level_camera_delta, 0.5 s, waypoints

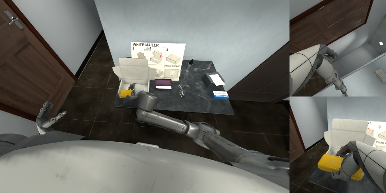R -97 562 373, -54 83 15, 9 -13 99, 49, tips 13 17 134, 26 82 135, 7 82 135, -11 82 131. L -500 515 244, 44 -17 88, 90 3 -44, 104, tips 9 10 133, 25 -112 135, 7 -113 135, -11 -113 131. Base. Camera 701, 0 85 53, 100 0 0

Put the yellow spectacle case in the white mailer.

R502500500500500500485t501538489i498478495m500487497r500494499 L502499500500500500500 B496514494
